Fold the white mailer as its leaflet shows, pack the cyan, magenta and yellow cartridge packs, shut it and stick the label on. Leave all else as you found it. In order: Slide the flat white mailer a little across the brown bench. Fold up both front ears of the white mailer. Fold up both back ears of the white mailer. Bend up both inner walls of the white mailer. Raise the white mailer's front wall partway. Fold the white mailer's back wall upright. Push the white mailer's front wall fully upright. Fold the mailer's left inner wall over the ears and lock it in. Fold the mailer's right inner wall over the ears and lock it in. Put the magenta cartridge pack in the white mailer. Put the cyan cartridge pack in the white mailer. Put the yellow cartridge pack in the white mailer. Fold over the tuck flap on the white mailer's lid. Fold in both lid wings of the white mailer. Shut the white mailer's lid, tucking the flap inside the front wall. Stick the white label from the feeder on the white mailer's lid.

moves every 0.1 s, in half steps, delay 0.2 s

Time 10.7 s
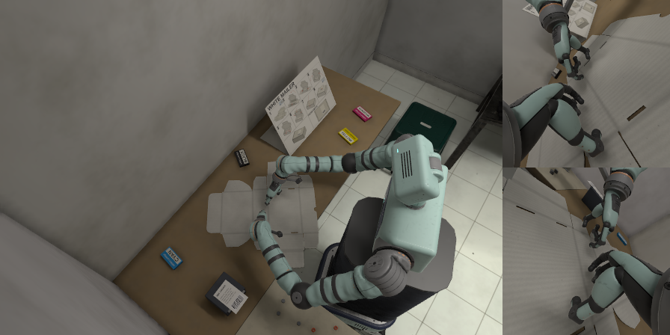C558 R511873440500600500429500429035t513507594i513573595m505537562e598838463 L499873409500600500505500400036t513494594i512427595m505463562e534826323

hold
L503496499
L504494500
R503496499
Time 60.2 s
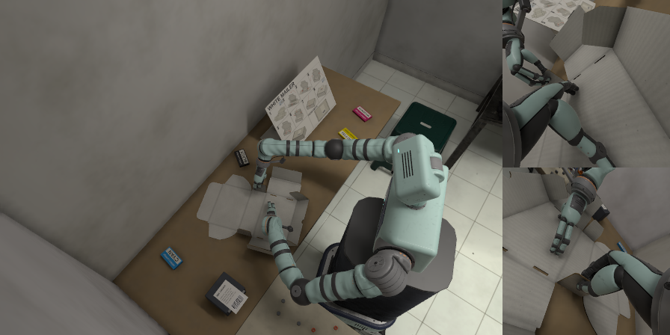C558 R497866454500600500450500413000t512535604i517545605m504548605e578816467 L509881418499600502507502400081t513531589i518391589m503390591e533825326

hold
Lt501500501
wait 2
R505496498503500508500
R511494496505500516500
R519492494508500524500 Lt500499500
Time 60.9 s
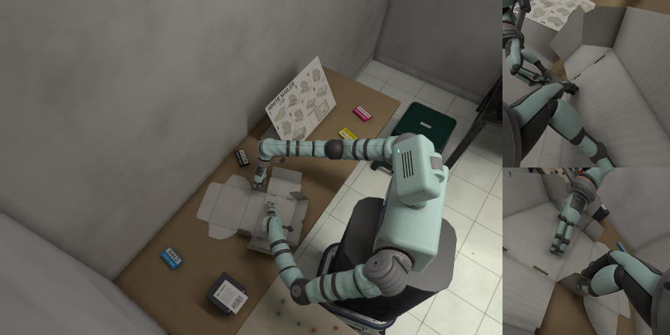C558 R497866454497600501450500413000t512535604i518544605m504548605e579818468 L509881418499600502507502400081t513531589i518391589m504390591e533825326

R521492493510500529500 Lm500511505
R525492490511500532500
R527494491511500532500 Lm500510505
R528496489509500531500
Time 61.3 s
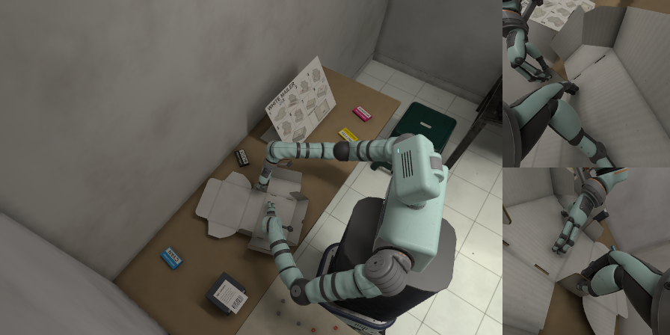C558 R500865453476597508451495413000t512535604i518544605m504548605e592829472 L509881418499600502507502400081t513531588i518391589m504390591e533825326

R531496486509500531500
R534498485506500523500t505517492
R536502486e540526491
R533506487 Lm497509505
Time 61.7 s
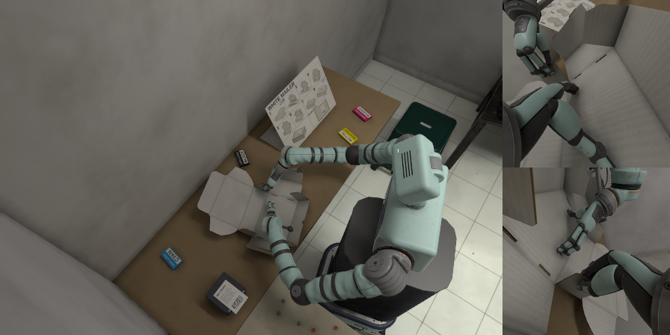C558 R506864451456589515452490413000t511535604i518544605m504548605e605838472 L509881418499600502506502400081t513531588i518391589m506390591e533825326

R531512486 Lm496509505
R530518488t507517493m500493496
R528522489 Lt501499502m495509506
R519518494 Lm495509506
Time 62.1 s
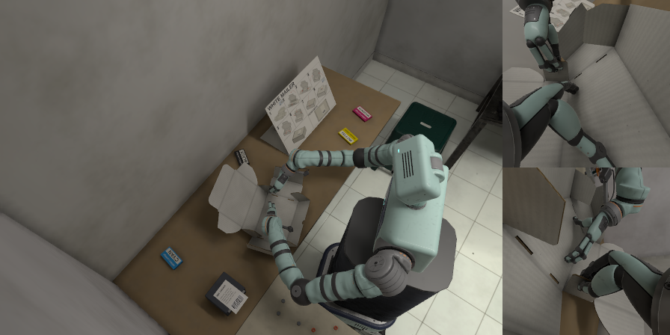C558 R512866448455588514452490413000t510535604i518544605m504547605e612842471 L510881417499600502506502400081t513531588i518391589m506390591e534825326

Lm495509506
Rt508518492
Lm495509505
R502504501 Lm494509505
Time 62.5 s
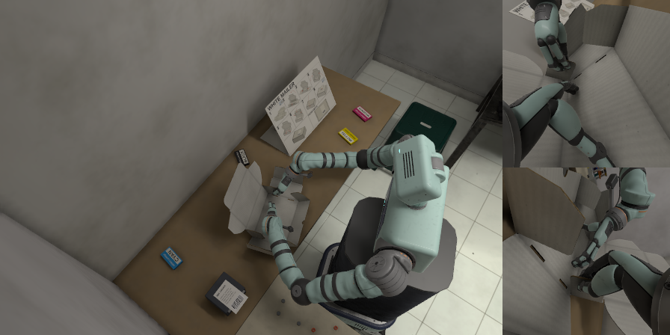C558 R515868447455588514452490413000t511535604i518544605m504547604e614843470 L510881417499600502506502400081t513531589i518391589m505390591e533825326

R507508499500500496500
R514512498502498492500t509518493m500494498
R514516498499498488500 Lm494509505
R512518499498496486500
R507518499497496483500 Lt501499500m493509505
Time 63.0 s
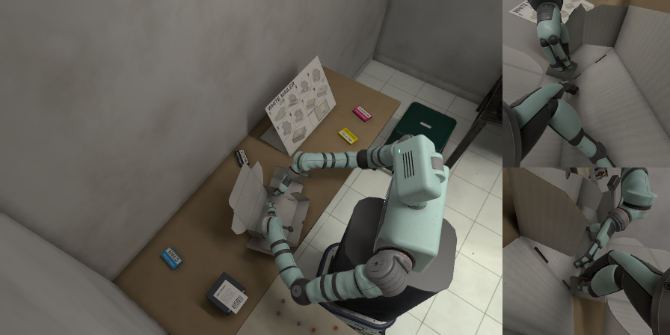C558 R516870447457589515453492412000t512535604i518544605m503547605e615843471 L510881417499600502506502400081t513531589i518391589m505390591e533825326

R504518500496496485500 L497512496494496499500
R504514502498496490500 L501498494494494499500
L504478491494492499500
L509452491496492498500t501500501m497507504
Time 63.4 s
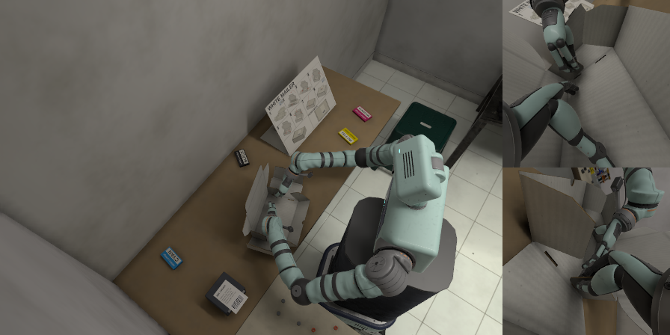C558 R518873447466593512455494411000t513535604i519545605m503547605e612842472 L510881417499600502506502400081t513531588i518391589m502390591e533825325

R502502501499502497500 L512432490498492499500t500501500m502498499
L514426489498492499500m505493496
L516426490498492499500m505493495
L515426492500492500500m503495497
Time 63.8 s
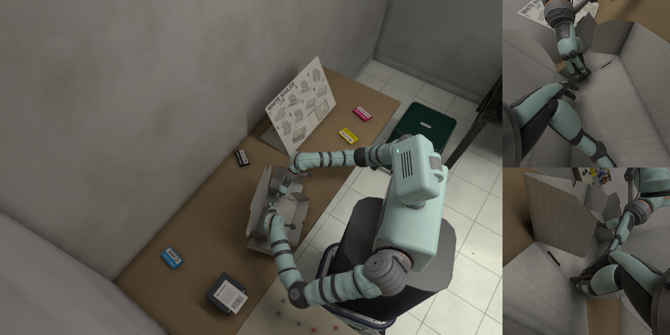C558 R518874447467594511455495411000t514535604i519545605m503548605e612841472 L511870415500600500512500401081t514531589i518391589m499396595e530821321

L513426491500492500500
L510448494
L505478498501498498500
hold
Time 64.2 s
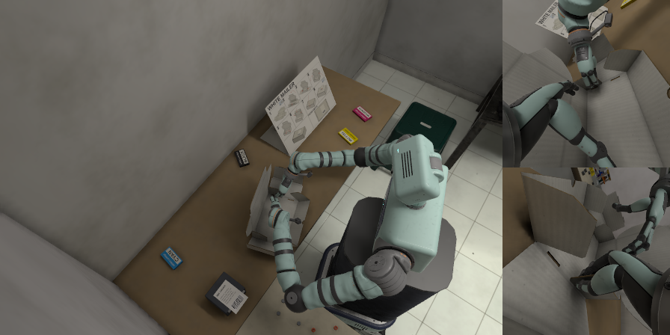C558 R518874447467594511455495411000t514535604i519545605m503548605e612841472 L514854413499600500518500402081t513531589i518391589m503390591e527815318

hold
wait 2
Lt500499501i500501502
Lt500495506i500506507m500504504
Lt500488511i500514512m500511509
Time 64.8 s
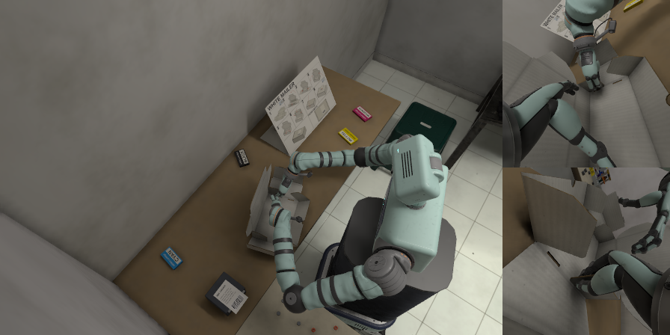C558 R518874447467594511455495411000t514535604i519545605m503548605e612841472 L514853413500600500519500402081t513531589i518391590m503390591e527815318

Lt501484511i500516511m500516511
Lt500484508i500516508m500516510
Lt499490504m500512506
Li500504502
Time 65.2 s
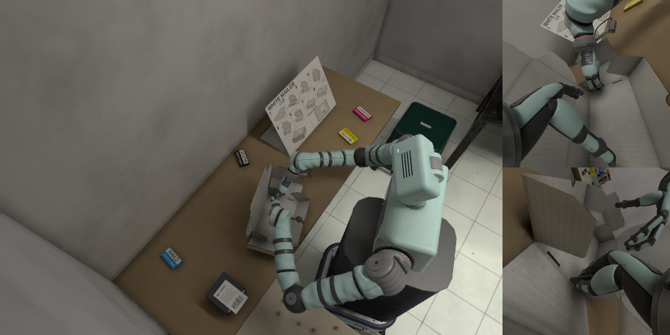C558 R518874447467594511455495411000t514535604i519545605m503548605e612841472 L514853413500600500519500402081t514516601i517406602m503404602e527815318

Lt500498501
hold
Rt505517492i498488494m501493496
L513496502501500503500t500491501i500505501m500506500
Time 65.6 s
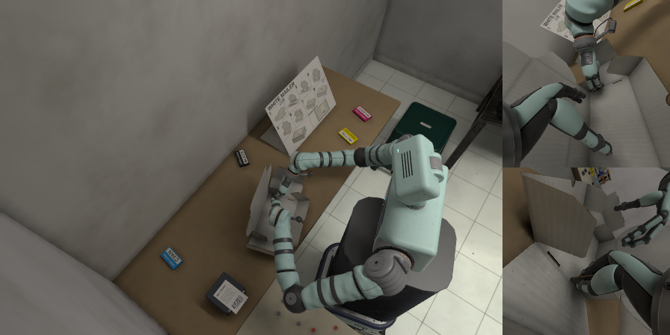C558 R518874447467594511455495411000t514535604i519545605m503548605e612841472 L514853413500600500519500402081t513511603i517410604m503410605e527815318

R499502502499500497500t505516493i498489495m500493497 L537496507506502505500t499488501i500510501m500511500e511520501
R499502502498500495500 L556496512509502509500t499488501i500513501m500513501e518530500
R499502502498500495500t505516493i500490496m500494498 L564494516509502509500t500488500i500513500m500513500e518530504
R499504502500500496500i501491496 L565494517509502509500t500490500i500512500m500512500
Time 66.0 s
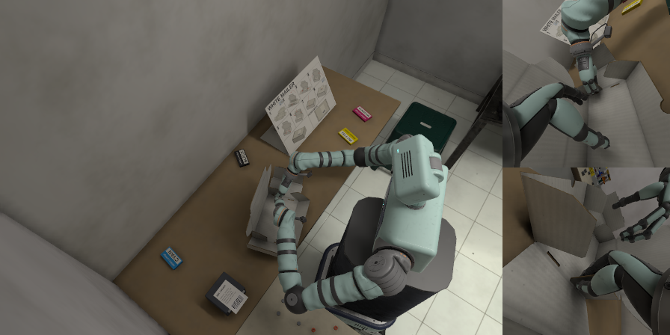C558 R518874447469594510455495411000t513535604i516545605m503547604e611841473 L521853415496600504518505402067t513500605i517420605m503420605e529818317

R499504502500500496500t505515494 L564496516511502510500t500496500i500502500m500501500
R499504502499500493500i499490496 L564494516512504508500i500501500m500501500
L564494516510504507500t500500499i500501500m500501500
R501504503498502495500 L564498511509502509500t500493500i500506500m500504500
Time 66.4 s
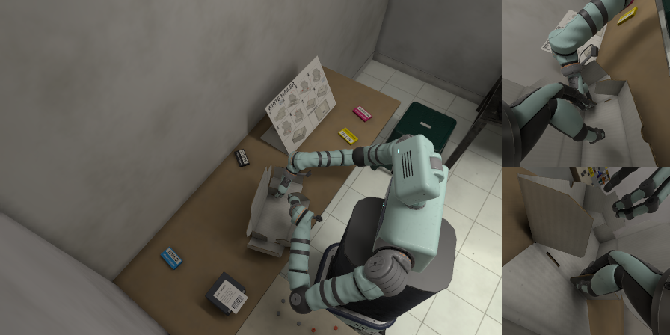C558 R518874447472595510455496411000t514535604i518545605m504547605e610840473 L535852419489599512515514402052t513492605i517428605m503428605e534825319

L562504506508502506500t500497500i500503500
L562512497504502504500t500495500i500503500
R499502502 L560520487t500501500i501500500
L554524482
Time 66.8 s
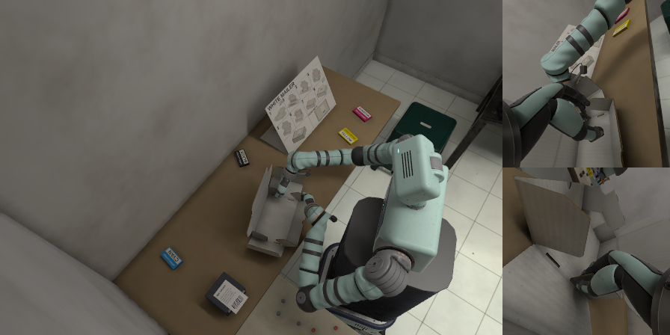C558 R518874447474596509454496411000t514535604i517545605m504547605e609840473 L548853421484597518513520403044t513488604i517432605m503431605e540833321

L541530485i500499500
L525538490
Rt503515494 L509542495
L500544500
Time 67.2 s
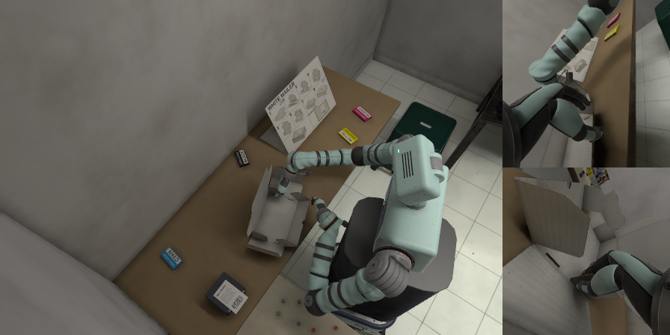C558 R518874447474596509454496411000t514535604i517545605m504547605e609840473 L557861418484597518513520403045t513489604i518432605m503431605e547839318

L497546501
L492534503
L481510506
L471492510
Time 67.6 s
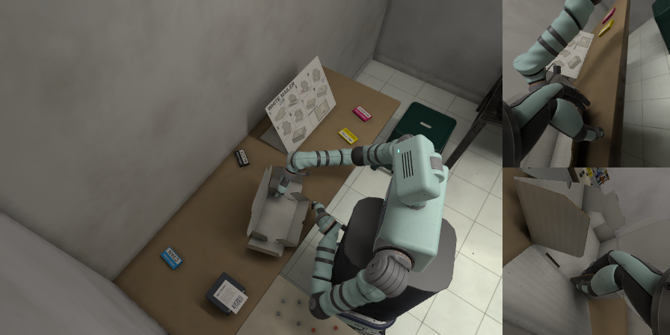C558 R518874447474596509454496411000t514535604i517545605m504547605e609840473 L557870418484597518513520403045t513489604i517432605m503431605e550840316

L465484512
L466486510
L471490510
L471496510
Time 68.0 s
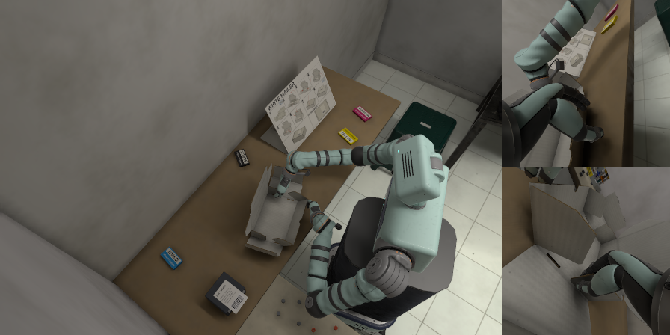C558 R518874447474596509454496411000t513535604i517545605m504547605e609840473 L550868420484597518512520403044t513489604i517432605m504434605e545837318

L473502509498498499500m499497501
L479506507
L481498506m499498501
R504502500503500504500 L487496505m498498500
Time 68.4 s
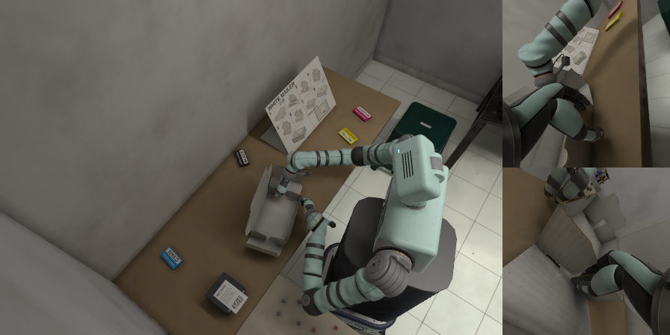C558 R517874447474596509454496411000t513535604i517545605m504547605e609840473 L545868422484597518512520403045t513489604i517432605m504432605e543835319

R506502501506500514500
R507504499509500522500
R507504499509500527500e537524480 L500498500m499499500
R507504499509500527500
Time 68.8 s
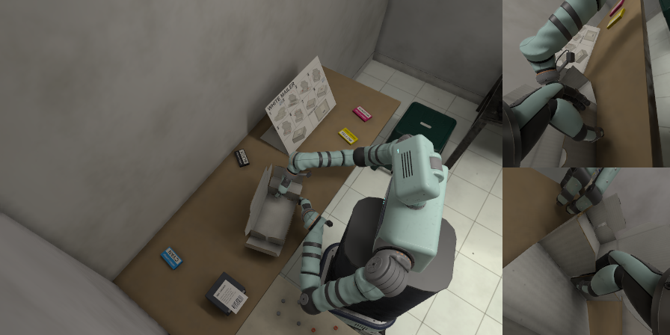C558 R518874447464592513455495411000t513535604i517545605m504547605e613842472 L543867423484597518512520403045t513489604i517432605m503432605e542834319

R505504498511500528500
R505504498511500528500
R505504498511500528500
R505506498509500527500
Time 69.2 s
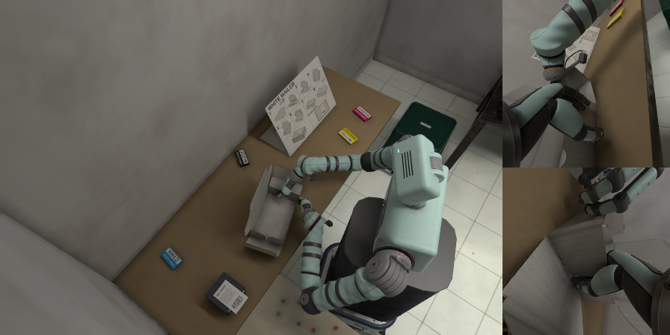C558 R518874447445582519456492410000t513535604i517545605m504547605e622847468 L543867423484597518512520403045t513489604i517432605m503432605e542834320

R505506498509500527500
R504504500509500522500
R504508500507500512500
L505496498
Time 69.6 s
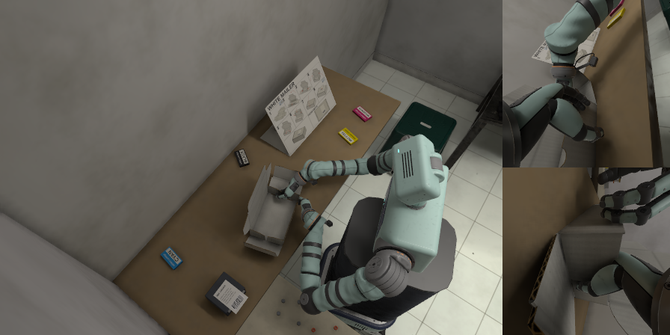C558 R518874447432569524458489410000t513535604i517545605m504547605e628849465 L543867423484597518513520403045t513489604i517432605m503431605e542834320

R504510500t501516493i500491496m500496498 L521492493m500501500
L535490488
L540488486m501501500
L532488489
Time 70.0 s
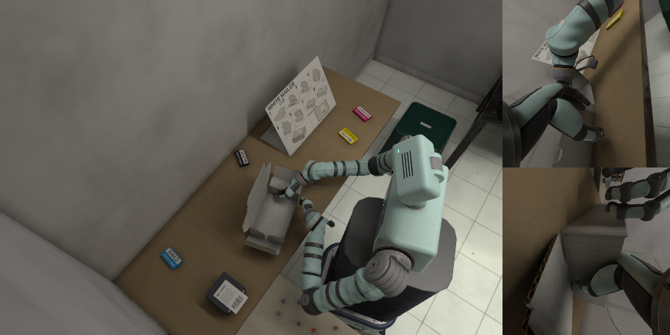C558 R518874447431569524458490410000t512535604i518545605m504547605e628849465 L547867421484597518513520403045t513489604i517432605m503431605e544835319

L516494495
L505496498
hold
Rt503515494
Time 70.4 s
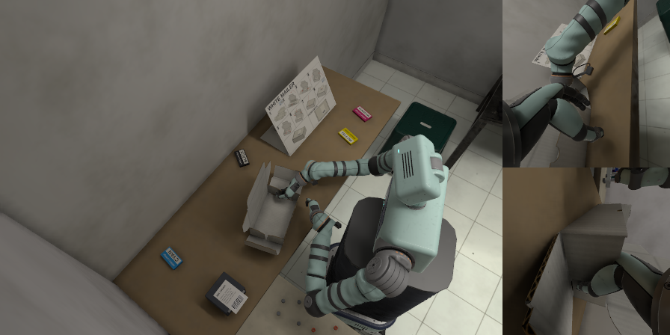C558 R518874447431569524458490410000t512535604i518545605m504547605e628849465 L551865420484597518513520403045t513489604i517432605m503432605e546837318

L497490487
L484470456502502501500e478472454
R504510497 L474454431504504500500e470452425
R502510496504500504500 L469448422504504500500
L466450419504504500500
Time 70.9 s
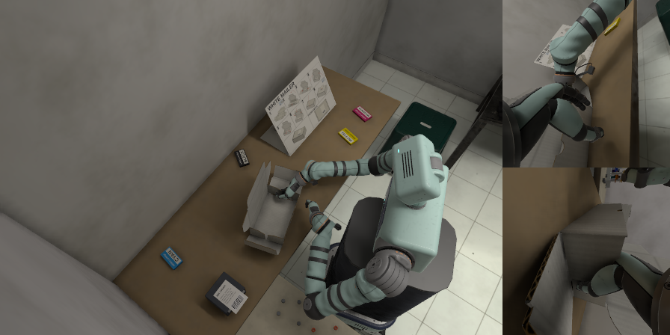C558 R518874447431568524458490410000t512535604i518545605m504547605e628849465 L549861414484597519512521403045t513489604i517432605m503432605e542831309

R504510500504498504500 L461458416
R504510500505498503500 L455468415501502498500
L451476414502500496500
L448480412503500495500
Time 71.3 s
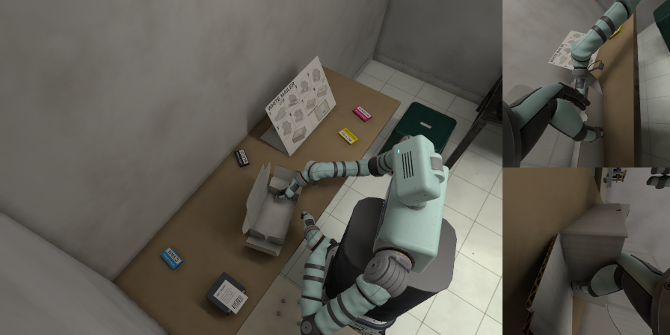C558 R518874447432568526458492410000t512535604i518545605m504547605e628849465 L541852395485596522509524403045t513489604i517432605m503432605e540815288

L448480412
L449480413502502496500
Rt504516494m500495498 L449480413503502495500
L444484423503500495500
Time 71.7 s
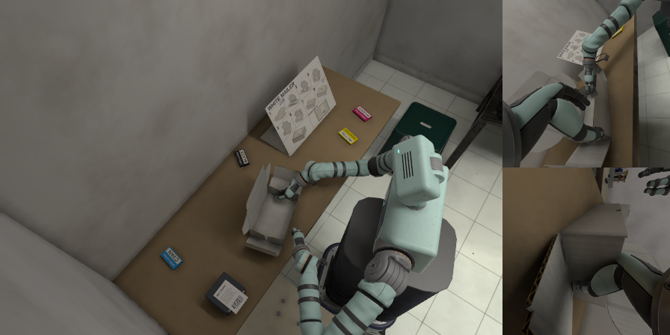C558 R518874446432569526458492410000t512535604i518545605m504547605e628849464 L529848375488596524509525404045t513489604i517432605m503432605e544790270

L432494449504498497500
L423506475504498497500
L420516494504500496500
L418522504504502496500
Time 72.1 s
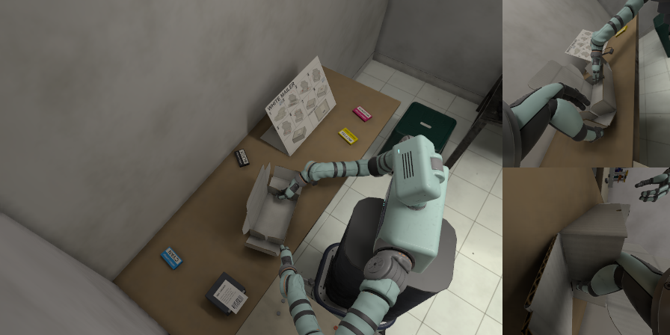C558 R518874447432569526458492410000t513535604i518545605m503547605e628849464 L515846361491596527511528404045t513489604i517432605m504432605e546779268

L418522509503500495500
L433518509503500495500
L468508506
L494500504
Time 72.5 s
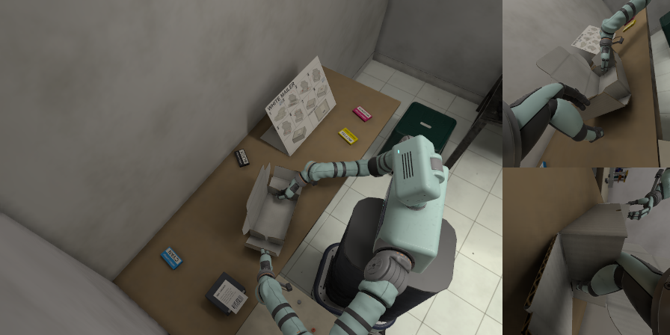C558 R518874446432569526458492410000t513535604i518545605m503547605e628849464 L497851361496595530512530405045t513489604i517432605m504432605e541792273

hold
hold
hold
hold
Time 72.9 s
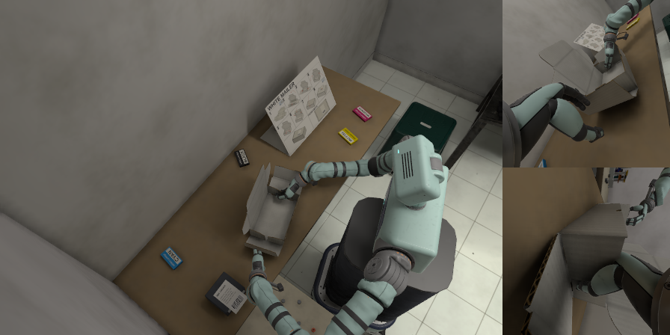C558 R518874446432569526458492410000t513535604i518545605m503547605e628849464 L494852361496595530512531406045t513489604i517432605m504432605e541793274

hold
L503498504
hold
hold
L504524504511504501500
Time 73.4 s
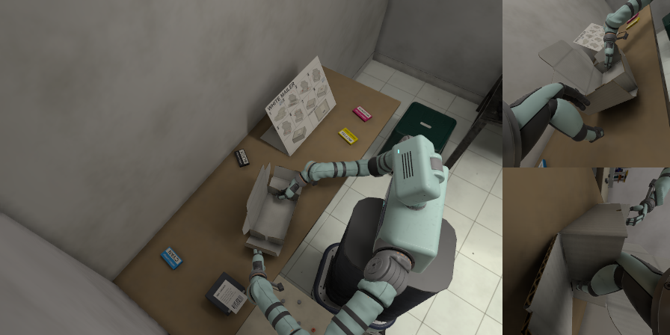C558 R518874446432569526458492410000t513535604i518545605m503547605e628849464 L494852361496595530512530405045t513489604i517432605m504432605e541793274

L509548509521508503500
L513546515523510503500
L516532526524512501500
L518520536524512501500e522578528
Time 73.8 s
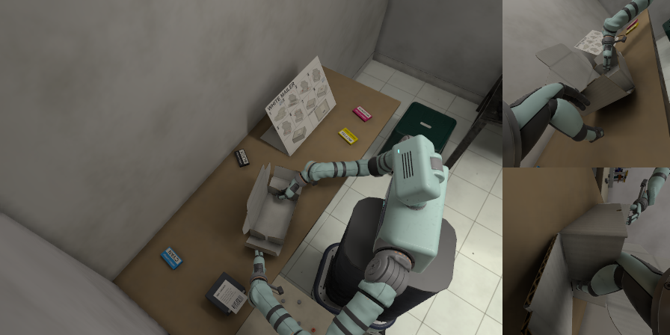C558 R518874446432569526458492410000t513535604i518545605m503547605e628849464 L496860363497591542506542409045t513489604i517432605m504432605e544806276

L518510540521514502500e521576535
L517504542520516501500e514562540
L516502544518516500500e507552546
L515500546512516499500e501542547
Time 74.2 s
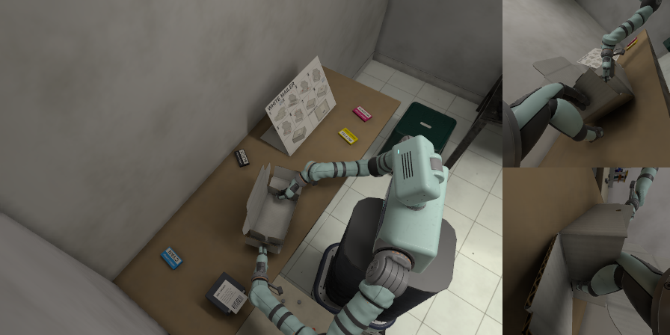C558 R518874446432569526458492410000t513535604i518545605m503547605e628850464 L499863372502582557496557418045t513489604i517432605m504432605e548821283

L515498546507516499500i501500500e493530546
L513492546500514500500i501500500e483510539
Rt505516493m501495497 L512488548490514502500
L511486550482514505500
